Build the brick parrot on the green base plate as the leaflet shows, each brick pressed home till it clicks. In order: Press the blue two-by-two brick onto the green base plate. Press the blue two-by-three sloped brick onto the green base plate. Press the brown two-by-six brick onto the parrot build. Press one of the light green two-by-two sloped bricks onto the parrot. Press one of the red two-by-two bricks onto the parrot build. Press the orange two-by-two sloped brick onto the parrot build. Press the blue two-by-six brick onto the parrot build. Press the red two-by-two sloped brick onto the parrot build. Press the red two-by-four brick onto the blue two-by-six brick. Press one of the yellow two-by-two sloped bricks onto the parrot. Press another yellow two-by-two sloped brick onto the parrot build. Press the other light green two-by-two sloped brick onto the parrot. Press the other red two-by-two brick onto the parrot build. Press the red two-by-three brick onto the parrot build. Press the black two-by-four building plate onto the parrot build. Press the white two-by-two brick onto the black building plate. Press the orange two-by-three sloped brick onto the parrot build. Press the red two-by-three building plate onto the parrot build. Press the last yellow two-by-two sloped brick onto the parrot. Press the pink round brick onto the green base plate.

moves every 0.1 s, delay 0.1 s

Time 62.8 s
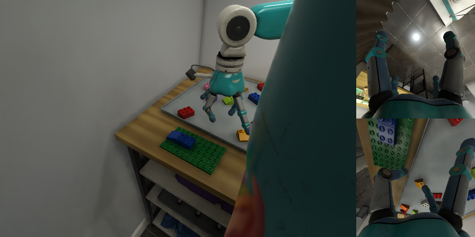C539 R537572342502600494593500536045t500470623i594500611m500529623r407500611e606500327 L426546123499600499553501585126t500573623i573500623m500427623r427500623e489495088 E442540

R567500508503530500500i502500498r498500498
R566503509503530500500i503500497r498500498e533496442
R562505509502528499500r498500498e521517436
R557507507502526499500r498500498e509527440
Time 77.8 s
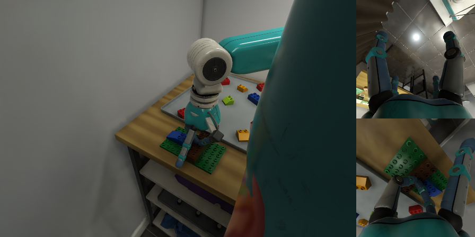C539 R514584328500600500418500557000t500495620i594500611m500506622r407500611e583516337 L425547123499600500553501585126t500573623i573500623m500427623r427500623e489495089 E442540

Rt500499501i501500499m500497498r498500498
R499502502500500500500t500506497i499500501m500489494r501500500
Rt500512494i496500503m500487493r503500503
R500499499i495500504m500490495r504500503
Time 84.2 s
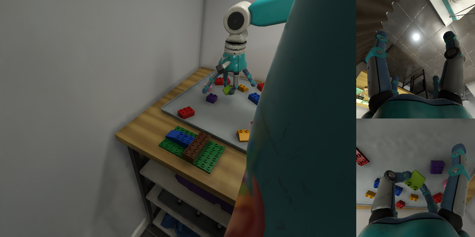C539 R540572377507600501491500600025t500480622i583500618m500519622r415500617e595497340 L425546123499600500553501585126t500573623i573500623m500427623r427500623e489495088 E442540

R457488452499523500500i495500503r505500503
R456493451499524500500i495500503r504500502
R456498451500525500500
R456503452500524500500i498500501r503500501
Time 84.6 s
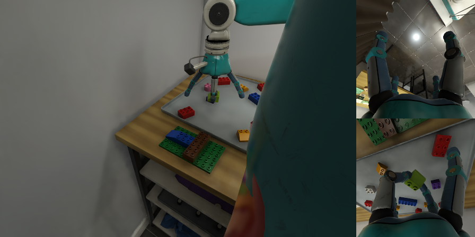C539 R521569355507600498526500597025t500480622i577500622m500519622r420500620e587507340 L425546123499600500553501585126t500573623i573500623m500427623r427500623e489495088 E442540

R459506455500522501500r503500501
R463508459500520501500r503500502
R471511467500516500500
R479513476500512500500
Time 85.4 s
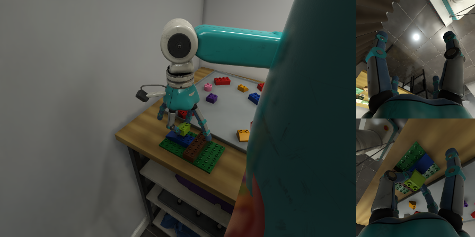C539 R503578335505600497557500582025t500480622i576500622m500519622r423500622e572526333 L426546123499600500553501585126t500573623i573500623m500427623r427500623e489495088 E442540

R500500500r501500500
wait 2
R500500500
R500503500499500499500
R500505500
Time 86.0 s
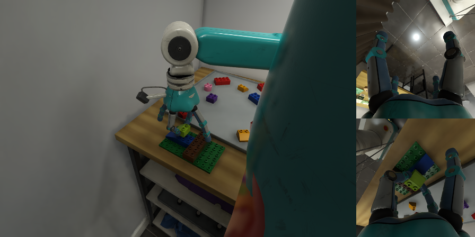C539 R503579335505600497557500582025t500480622i576500622m500519622r424500622e572526333 L426546123499600500553501585126t500573623i573500623m500427623r427500623e489495088 E442540

R500505500
R500505499
R500503499
R500502500
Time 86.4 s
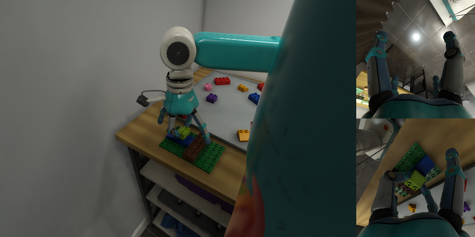C539 R502582335505600496557500582025t500480622i576500622m500519622r424500622e572527332 L425546123499600500553501585126t500573623i573500623m500427623r427500623e489495088 E442540

R500502501
R500502500
R501503500
R501505500
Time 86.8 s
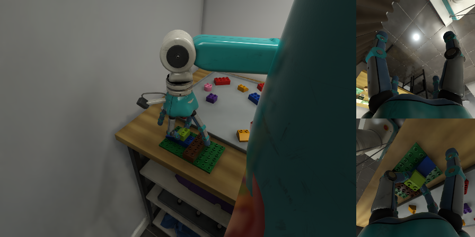C539 R502583335505600496557500582025t500481622i576500622m500519622r424500622e571527332 L425546123499600500553501585126t500573623i573500623m500427623r427500623e489495088 E442540

R501507500
R501509500
R501511500
R500499501
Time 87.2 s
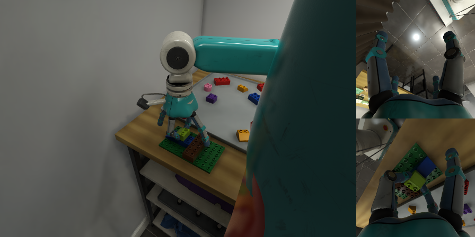C539 R502583335505600497557500582024t500481621i576500622m500519621r424500622e571528332 L425547123499600500553501585126t500573623i573500623m500427623r427500623e489495088 E442540

hold
R500501501
hold
hold
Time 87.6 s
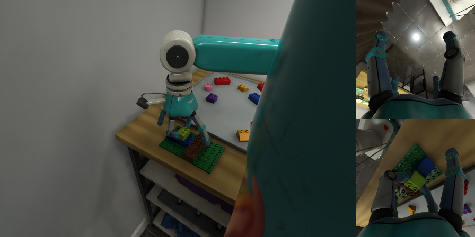C539 R502583335505600496557500582025t500481621i576500622m500519622r424500622e571527332 L426546123499600500553501585126t500573623i573500623m500427623r427500623e489495088 E442540

hold
R501500500
R502499499
R502498499
hold
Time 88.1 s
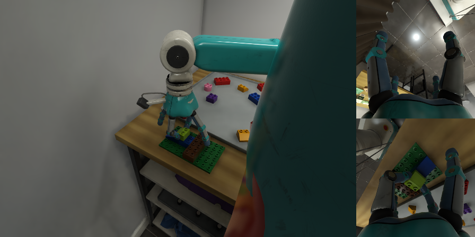C539 R503583335505600496557500582025t500481621i576500622m500519622r424500622e572527332 L426546123499600500553501585126t500573623i573500623m500427623r427500623e489495088 E442540

R500499500
R500501500
R500503500
R500504500
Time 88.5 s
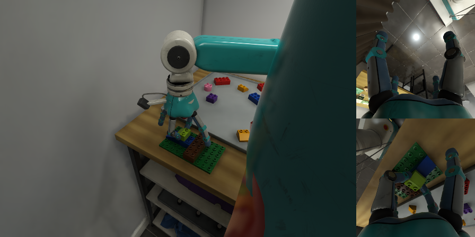C539 R503583335505600496557500582025t500481621i576500622m500519622r424500622e572527332 L426546123499600500553501585126t500573623i573500623m500427623r427500623e489495088 E442540

R501506500
R501508500
R500509500
R500510500500500500500
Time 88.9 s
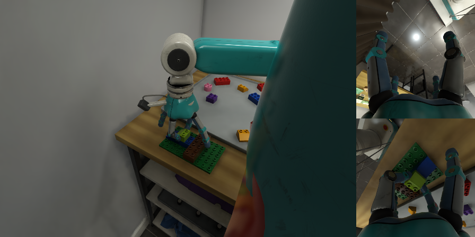C539 R503584335505600496557500582025t500481621i576500622m500519622r424500622e572528332 L425547123499600500553501585126t500573623i573500623m500427623r427500623e489495088 E442540

R500500501
hold
R500501501
hold
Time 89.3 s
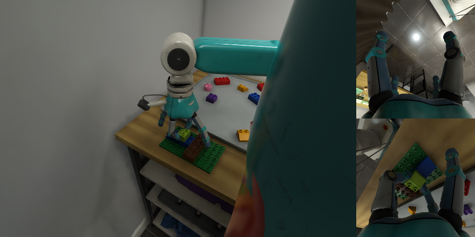C539 R503584335505600496557500582025t500481621i576500622m500519622r424500622e572528331 L426546123499600500553501585126t500573623i573500623m500427623r427500623e489495088 E442540

hold
hold
R501500498t500520489m500470481r501500500
R502499497t500509496m500485494
R501498498t500499500m500500501r499500500
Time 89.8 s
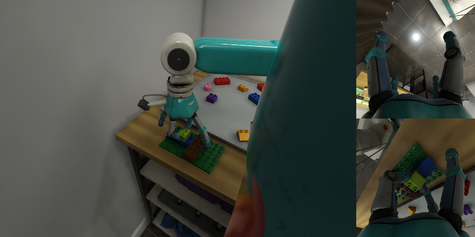C539 R503584335505600496557500582025t500481621i576500622m500519622r425500622e572528331 L426546123499600500553501585126t500573623i573500623m500427623r427500623e489495088 E442540

R501497499t500498500m500501500r499500500
R500496500t500498500m500503500
R500494500t500497499m500503499
R499487500t500494500i507500496m500507500r493500496
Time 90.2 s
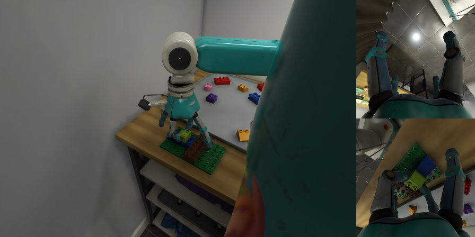C539 R503583334505600496557500582031t500478622i576500622m500522623r424500622e572527331 L426546123499600500553501585126t500573623i573500623m500427623r427500623e489495088 E442540

R502479502t500494501i512500493r488500493
R515472509500502500500
R530470517500505501500t500498501i511500492m500503500r489500493
R545478524500507501500i510500493r491500494
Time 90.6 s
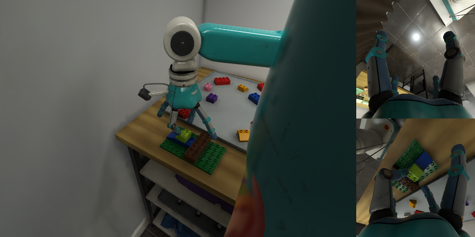C539 R507573337505600496559500581043t500472623i587500616m500528623r413500616e579522333 L426546123499600500553501585126t500573623i573500623m500427623r427500623e490495088 E442540

R555487528501508501500t500499500i508500494r493500494
R560492529501509500500t500499500i505500496r495500496
R561493527501509500500
R562497517501509501500r497500497
